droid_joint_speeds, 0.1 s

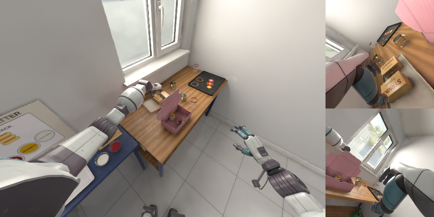R joints -27 49 9 123 -12 5 52, 488 -346 219, 70 26 -67, 60 31 74, 74, tips 21 11 153, 30 105 155, 6 105 154. L joints 52 21 -32 60 40 -41 -30, 922 226 101, 31 15 -94, -79 59 -17, 74, tips 21 -11 153, 30 -105 155, 5 -105 155. Torso joints 555. Base. Head 11 48. Camera 123 14 803, 65 12 -75, 18 -98 0

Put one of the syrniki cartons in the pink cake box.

[-0.01, -0.01, 0.01, 0.01, 0.00, 0.00, 0.00, 0.38, 0.000, 0.000, 0.000, 0.000, 0.000, 0.000, 0.000, 0.000, 0.000, -0.05, -0.06, 0.00, -0.19, 0.24, 0.18, -0.24, 0.38, 0.000, 0.000, 0.000, 0.000, 0.000, 0.000, 0.000, 0.000, 0.000, 0.000, 0.000, 0.000, 0.00, 0.00, 0.00]
